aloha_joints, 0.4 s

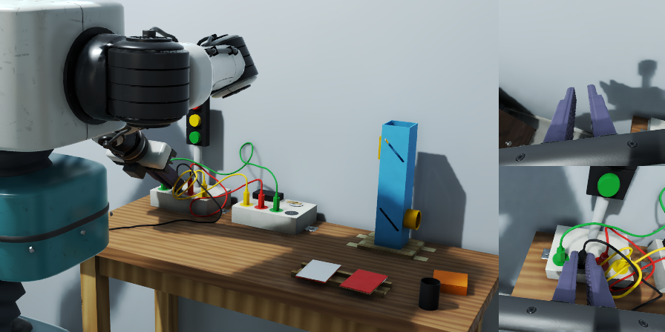R joints 88 -9 -117 76 -141 71 110, 600 84 58, 79 -3 -61, -4 -100 0, 13. L joints 110 55 -90 112 -122 90 -105, 585 317 327, 71 29 -64, 37 -93 -1, 20. Torso joints 305. Base. Camera -645 -724 493, 86 44 -26, 46 -89 2
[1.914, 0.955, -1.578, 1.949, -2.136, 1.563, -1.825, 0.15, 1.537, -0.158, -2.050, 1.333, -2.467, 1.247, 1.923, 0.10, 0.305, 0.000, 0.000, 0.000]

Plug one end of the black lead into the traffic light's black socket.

[1.915, 0.955, -1.577, 1.948, -2.135, 1.564, -1.825, 0.15, 1.550, -0.155, -2.041, 1.332, -2.425, 1.237, 1.897, 0.00, 0.305, 0.000, 0.000, 0.000]
